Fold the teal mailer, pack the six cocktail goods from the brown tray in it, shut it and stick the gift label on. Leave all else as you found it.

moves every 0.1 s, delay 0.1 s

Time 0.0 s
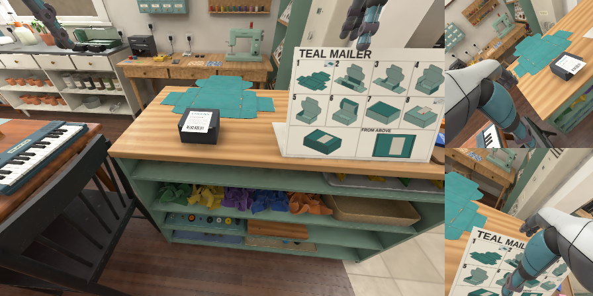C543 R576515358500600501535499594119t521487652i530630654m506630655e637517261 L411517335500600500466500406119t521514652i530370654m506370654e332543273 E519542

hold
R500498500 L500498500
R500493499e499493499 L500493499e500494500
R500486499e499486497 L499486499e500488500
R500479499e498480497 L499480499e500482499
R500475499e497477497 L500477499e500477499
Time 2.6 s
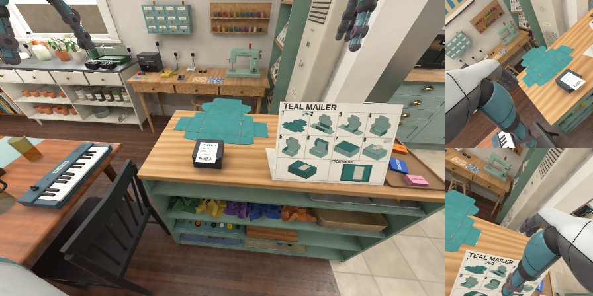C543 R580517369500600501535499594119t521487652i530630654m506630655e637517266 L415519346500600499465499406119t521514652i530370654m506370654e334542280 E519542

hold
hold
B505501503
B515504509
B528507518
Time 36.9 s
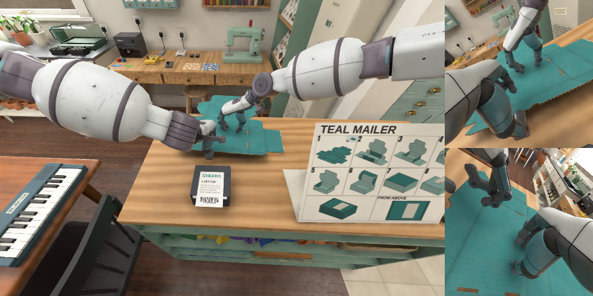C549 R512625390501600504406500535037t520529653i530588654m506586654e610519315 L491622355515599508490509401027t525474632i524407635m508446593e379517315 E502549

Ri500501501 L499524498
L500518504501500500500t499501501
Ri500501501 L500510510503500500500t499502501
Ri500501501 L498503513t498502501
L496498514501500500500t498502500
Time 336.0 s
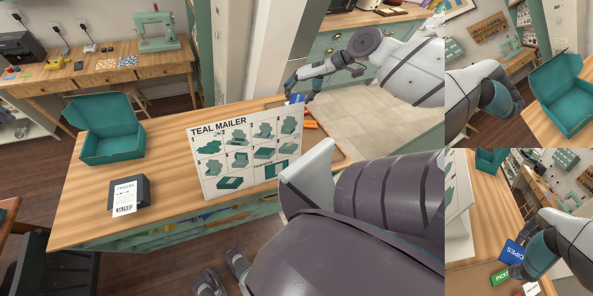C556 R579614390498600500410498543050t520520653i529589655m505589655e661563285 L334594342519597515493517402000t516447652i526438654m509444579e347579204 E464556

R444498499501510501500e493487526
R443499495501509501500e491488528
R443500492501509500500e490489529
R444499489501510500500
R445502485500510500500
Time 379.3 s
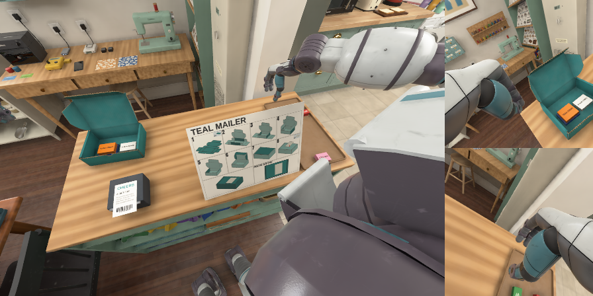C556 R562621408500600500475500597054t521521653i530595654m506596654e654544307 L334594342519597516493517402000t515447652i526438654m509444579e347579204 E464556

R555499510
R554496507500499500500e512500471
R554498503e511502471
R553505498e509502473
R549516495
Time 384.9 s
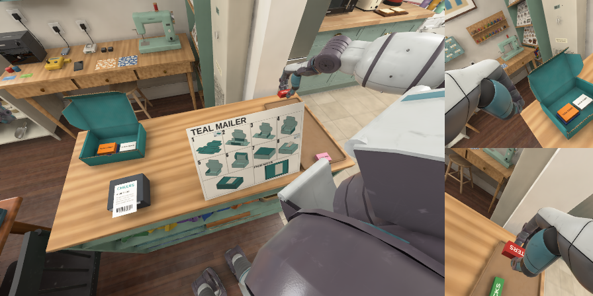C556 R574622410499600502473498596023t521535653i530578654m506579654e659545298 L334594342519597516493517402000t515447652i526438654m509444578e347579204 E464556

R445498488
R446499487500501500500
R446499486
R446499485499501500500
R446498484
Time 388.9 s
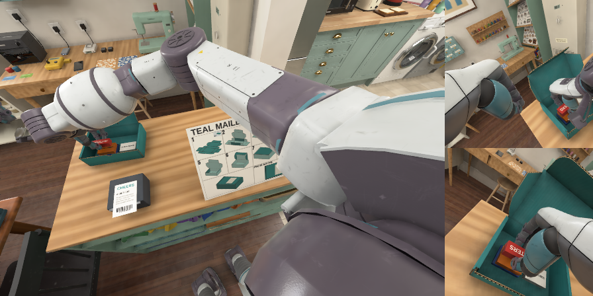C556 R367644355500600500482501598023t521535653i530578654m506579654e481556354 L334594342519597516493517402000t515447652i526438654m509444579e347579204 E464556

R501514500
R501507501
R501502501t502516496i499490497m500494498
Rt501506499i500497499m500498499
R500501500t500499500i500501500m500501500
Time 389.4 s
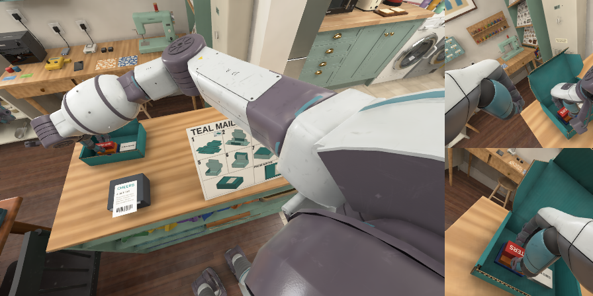C556 R367648355500600500481500598023t521535653i530578654m506579654e481560353 L334593342519597516493517402000t515447652i526438654m509444578e347579204 E464556

hold
Ri500501500m500501500
Rt500500499i500501500m500501500
Rt500498500i500503500m500503500
Rt500495500i500507500m500506500
Ri500508500
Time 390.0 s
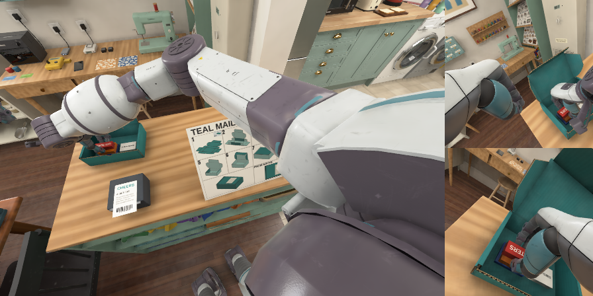C556 R367648355500600500481500598029t521532653i530581654m506582654e481560353 L334594342519597516493517402000t515447652i526438654m509444578e347579204 E464556

Rt500497500
Rt500500501i500501500
Rt500501500
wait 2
R500488500
R501475499
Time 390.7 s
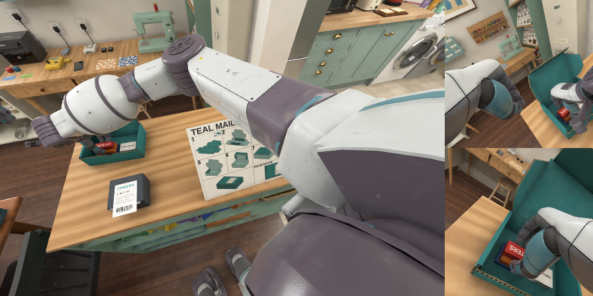C556 R367648355500600500481500598037t521530653i530587654m506586654e481560353 L334594342519597516493517402000t515447652i526438654m509444578e347579204 E464556

R505461497e506477507
R511456492e508473509
R519456486e514473512
R530464483e521478515
R542475491e531484519
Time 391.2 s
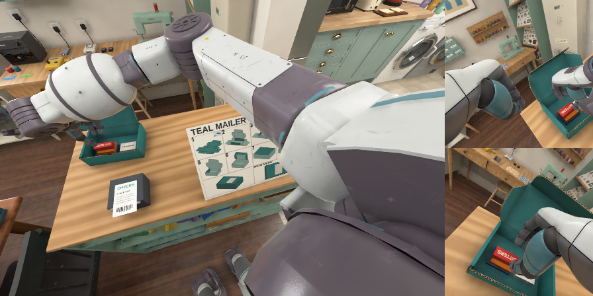C556 R372630352499600500481499598037t521530653i530587654m506586654e485549358 L334594342519597516493517402000t515447652i526438654m509444578e347579204 E464556

R550484503e541488522
R554492512e547491522
R554495517t500497500i500502500m499503500e549493521
R554496519t500494500i500506500m499506500e551493519
R553499519t500493500i500507500m500507500e552495516
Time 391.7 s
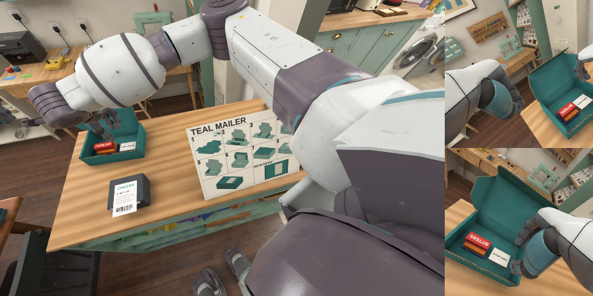C556 R397621353499600501481499598037t521529653i530587654m506587654e507542368 L334593342519597516493517402000t515447652i526438654m509444578e347579204 E464556

R552499520m500505500e553495513
R552499522499499499500e556495511
R553500522499493499500e563495509
R552500522500487499500e570494505
R552500522500484499500e574494500
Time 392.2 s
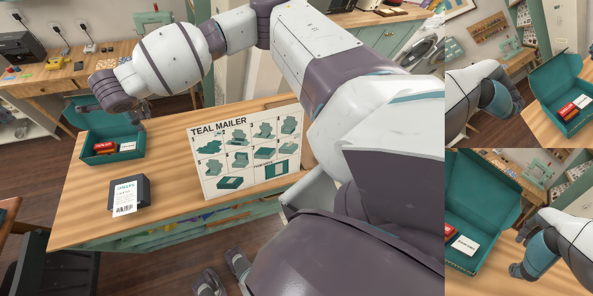C556 R425620363499600500477500597051t521523653i530594654m506594655e538539375 L334594342519597516493517402000t515447652i526438654m509444579e347579204 E464556

R552500521499483500500e576495496
R552501521499483500500e577497491
R552501521499484500500e576498486
R551499521499484501500e574497480
R552502520499483500500e572499477
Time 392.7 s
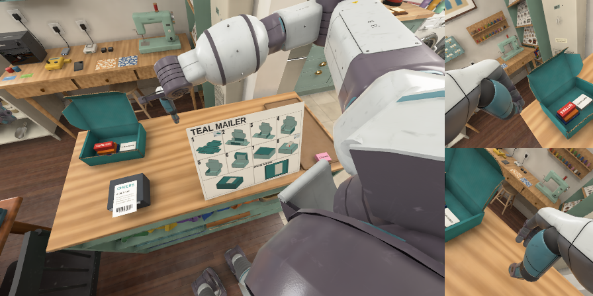C556 R452620374500600501449499586051t521523653i530594654m506594655e577537371 L334593342519597516493517402000t515447652i526438654m509444578e347579204 E464556

R553500520500483500500e569500473
R553500520499483500500e565501469
R552499520499484501500e561501466
R552500520499484501500
R553502518499483500500
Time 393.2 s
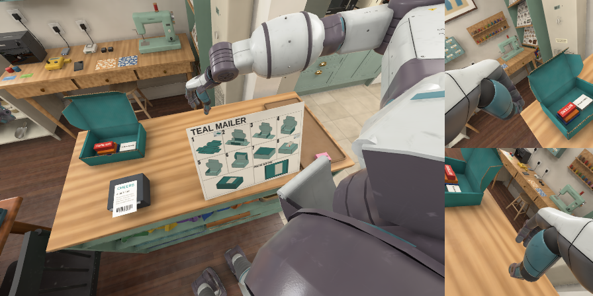C556 R480620384500600501425500566051t521522653i530594654m506594655e612537355 L334593342519597516493518402000t515447652i526438654m509444578e347579204 E464556

R552501519499483500500
R552500519499484500500
R553501519499484500500
R553501518499483500500
R553501517499483500500
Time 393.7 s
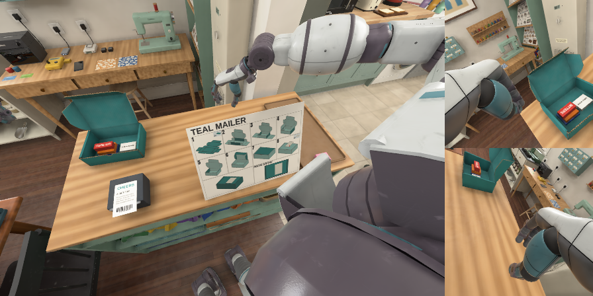C556 R508621393500600500408500540051t521522653i530594654m506594655e634541338 L334594342519597516493517402000t515447652i526438654m509444578e347579204 E464556

R553500517499483500500
R553501517499483500500
R553501517499483499500
R553501516499483499500
R553500515499483499500
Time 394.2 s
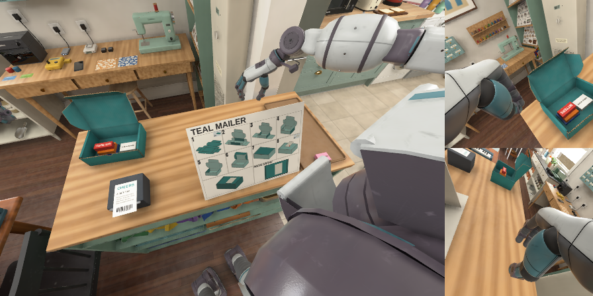C556 R537621401499600501400499510051t521522653i530594654m506594655e643542327 L334594342519597516493517402000t515447652i526438654m509444578e347579204 E464556

R554500513499483499500e503503495
R555500511499483499500e501503496
R555499509499483499500e500503498
R554496505499483499500e501502496
R553499496499484498500
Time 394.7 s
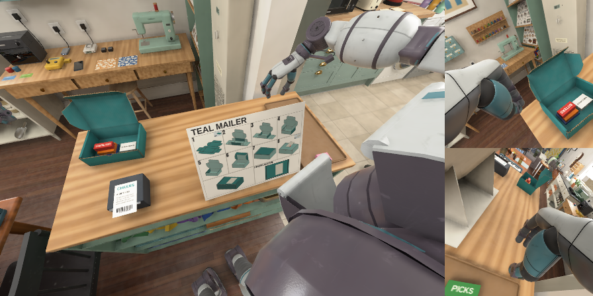C556 R566620407498600501402499479051t521522653i530594654m506594654e646544322 L334593342519597516493517402000t515447652i526438654m509444578e347579204 E464556

R542504481499489498500
R530512469499494498500
R518528472
R509541482499499499500
R503541493
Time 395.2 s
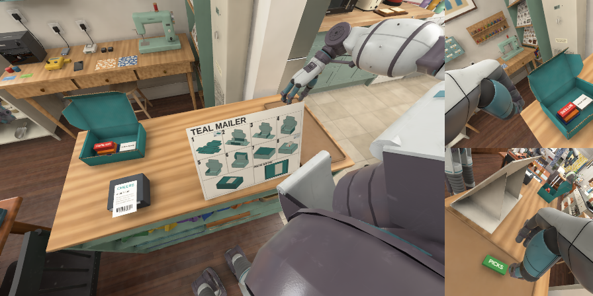C556 R585627398500600501407500462051t521522653i530594654m506594654e651546313 L334593342519597516493517402000t515447652i526438654m509444578e347579205 E464556

R501533498
R500518500
R500506499
hold
hold
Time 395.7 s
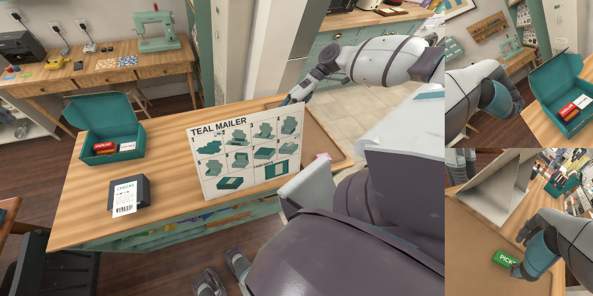C556 R586641395500600500408500462051t521522653i530594654m506594654e650545315 L334594342519597516493517402000t515447652i526438654m509444578e347579204 E464556

R502510499500500501500
R503521500499500502500
R503525500499500502500
R501522500
R500518499500500501500
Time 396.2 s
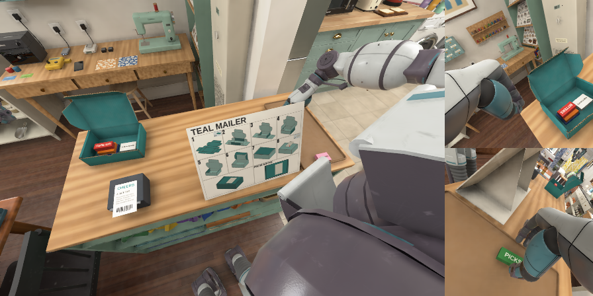C556 R587647395498600499408497462051t521522653i530594654m506594654e649545317 L334594342519597516493517402000t515447652i526438654m509444578e347579204 E464556

R501514499
R501511500
R499508500
R500505500
hold
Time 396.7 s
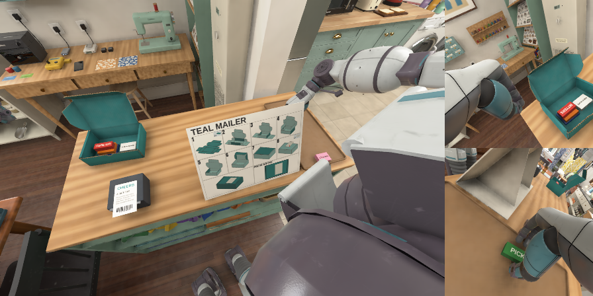C556 R587655395497600498408496462051t521522653i530594654m506594654e647545321 L334594342519597516493517402000t515447652i526438654m509444578e347579204 E464556

hold
R500500500
hold
R500501500
R500502500
R500502500
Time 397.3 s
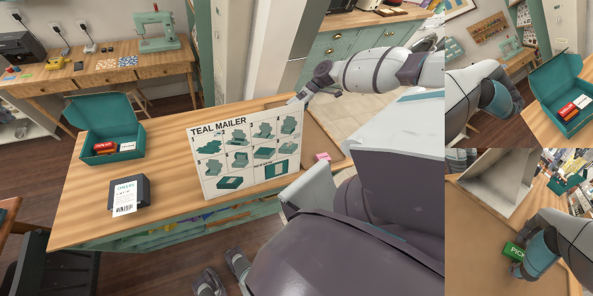C556 R587655395497600499408497462051t521522653i530594654m506594654e647545321 L334594342519597516493517402000t515447652i526438654m509444578e347579204 E464556

R500502500t500503500i500499500m500498500
Rt500506500i500495500m500495500
Rt500510500i500492500m500491500
Rt500512500i500489500m500490500
Rt500511500i500489500m500489500
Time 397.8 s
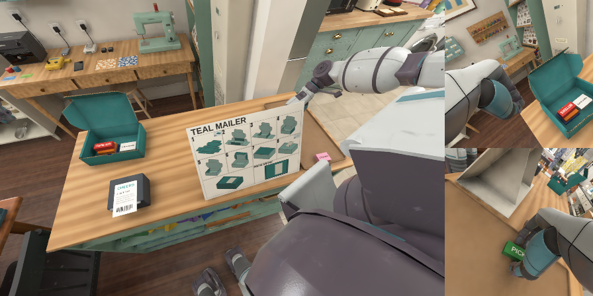C556 R587655395497600499408497462041t521527653i530588655m506587655e646545322 L334594342519597516493517402000t515447652i526438654m509444578e347579204 E464556

Rt500510500i500495500m500495500
R500501500t500504500i500495500m500495500
Rt500503499i500498499m500499499
Rt501509497i499493498m500496498
Rt502516496i499490497m500495498
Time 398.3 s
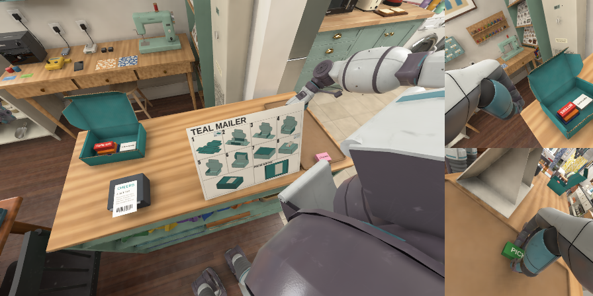C556 R587655395497600499408497462027t521532653i530580654m506580655e647545321 L334594342519597516493517402000t515447652i526438654m509444578e347579204 E464556

Rt502518495i499489497m500495498
R500501499t502518495i500488497m501494498
Rt501518495m501494498
R500502500
hold
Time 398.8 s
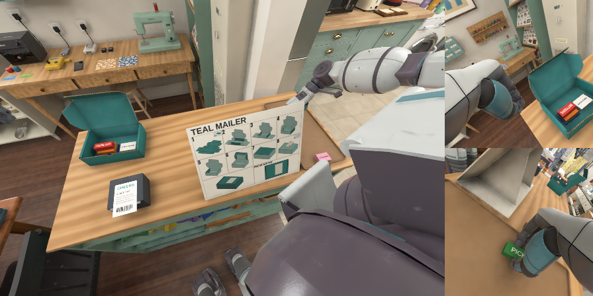C556 R587656395497600499408497462025t521534653i530579654m506579654e647545321 L334594342519597516493517402000t515447652i526438654m509444579e347579204 E464556

hold
R500501500
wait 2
R500497500
R500494500
R500491500
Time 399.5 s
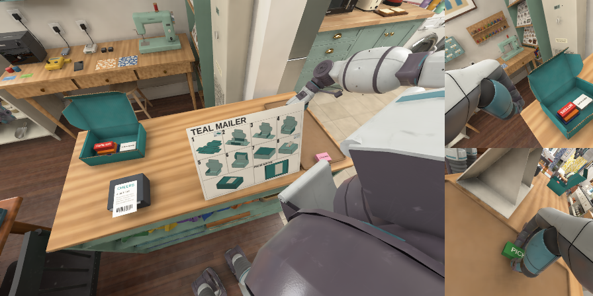C556 R587655394497600499408497462025t521534653i530579654m506579654e647545321 L334594342519597516493517402000t515447652i526438654m509444578e347579204 E464556

R500488500
R499484500
R499482500
R500488501
R500496500
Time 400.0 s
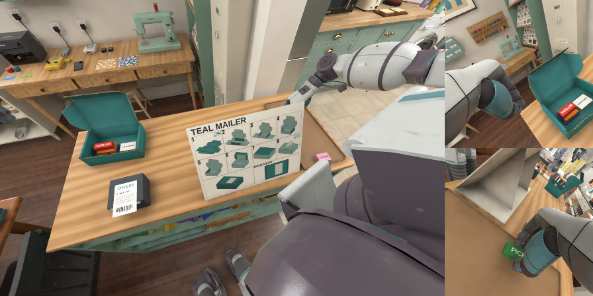C556 R587647395497600499408497462025t521534653i530579654m506579654e649545318 L334593342519597516493517402000t515447652i526438654m509444579e347579204 E464556

hold
hold
R499481501
R498462503
R496450509500501500500
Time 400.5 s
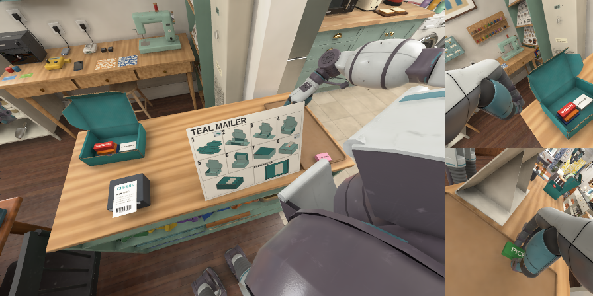C556 R587642395497600499408497462025t521534653i530579654m506579654e650545316 L334594342519597516493517402000t515447652i526438654m509444579e347579204 E464556

R492451515499503500500
R482463526499508499500
R470478532499514499500
R457489524500517500500
R448494509500518500500
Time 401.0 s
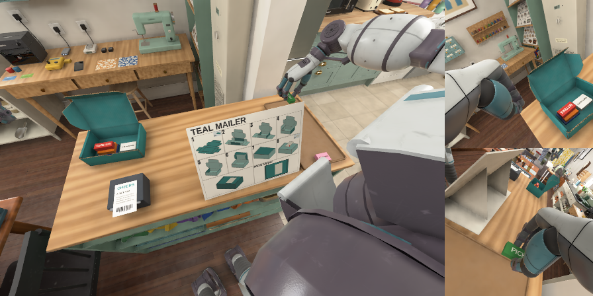C556 R578623406497600498403497476025t521534653i530579654m506579654e648543319 L334594342519597516493517402000t515447652i526438654m509444578e347579204 E464556

R445497496500518500500
R444497490501518500500e499502501
R444498488501518500500e498502501
R444499487501518500500
R444497486501517501500
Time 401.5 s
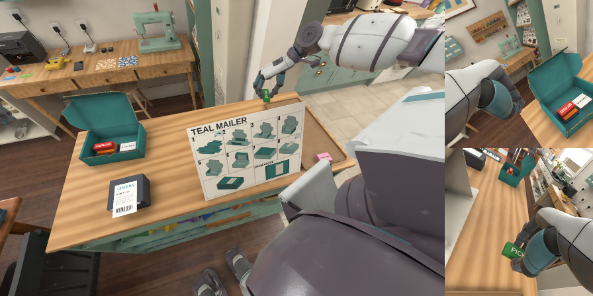C556 R549621404499600498400499509025t521534653i530579654m506579654e646543322 L335593341519597515493517402000t515447652i526438654m509444579e347579204 E464556

R445500483501517501500
R445501483501518501500
R445499482501518501500
R445499482501518501500
R445500481500517500500e477495527
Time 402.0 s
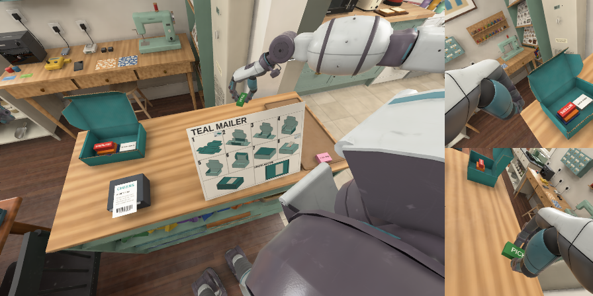C556 R520620396499600499408499540025t521534653i530579654m506579654e641542329 L334593342519597516493517402000t515447652i526438654m509444578e347579204 E464556

R445500481500517500500e470494531
R445498482501518500500e466493533
R447502480501518500500e460496535
R446501480501517500500
R446500479501517500500
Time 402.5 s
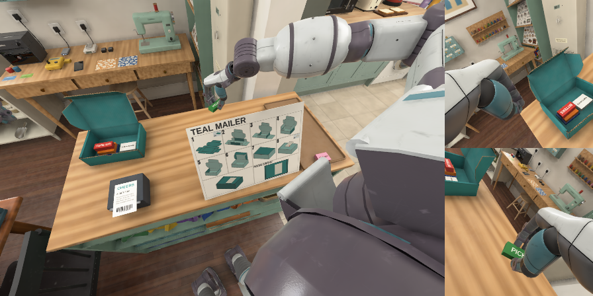C556 R491621388499600500426499567025t521534653i530579654m506579654e624540347 L334594342519597516493517402000t515447652i526438654m509444578e347579205 E464556

R446500479501518499500
R447500479500518499500e435500536
R447501478500517499500e430499533
R447500477501517499500e426501528
R447499477501517499500e422503523
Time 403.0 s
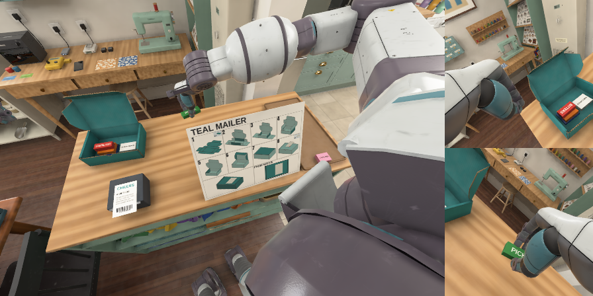C556 R463620377499600500452500587025t521534653i530579654m506579654e593540365 L334594342519597515493517402000t515447652i526438654m509444579e347579204 E464556

R448500476500518499500e420503518
R448503474500517499500e419506513
R448501475501513499500e422505507
R449501475501509499500e427505502
R449502474500505499500e433506498
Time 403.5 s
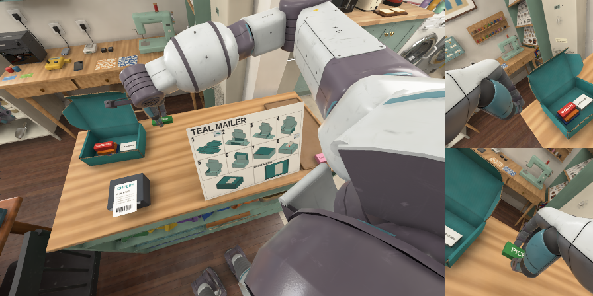C556 R435620365500600500478500598025t521534653i530579654m506579654e553542375 L334594342519597516493517402000t515447652i526438654m509444578e347579204 E464556

R449502475e438506494
R448503478e442505491
R448505481e445507488
R448510487e448509486
R449516495e453512485
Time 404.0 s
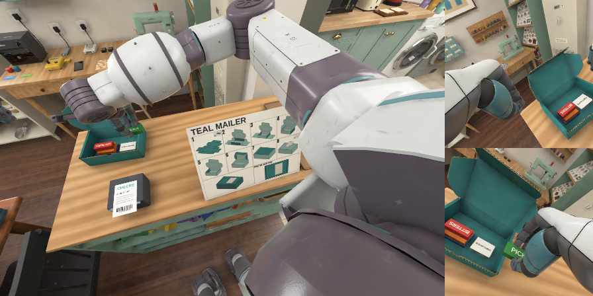C556 R407622354501600500481501598025t521534653i530579654m506579654e520545372 L334594342519597516493517402000t515447652i526439654m509444579e347579204 E464556

R459529507e466517487
R472539516t502517496i500488496e479522490
R484544516e489524493
R492543511e493524494
R498537505e497520496
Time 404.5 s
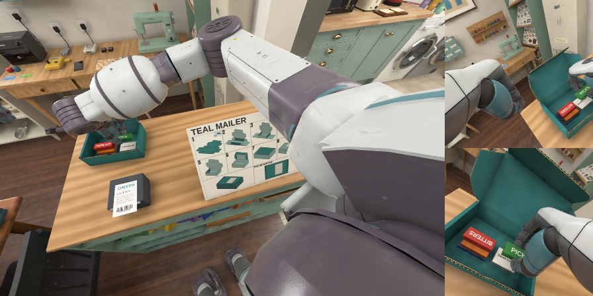C556 R390640358501600499481501598025t521534653i530578654m506579654e503554365 L334594342519597516493517402000t515447652i526439654m509444578e347579204 E464556

R500527502
R500519500501500501500
R501513500
R501508500
Rt502514497i499492498m500495499
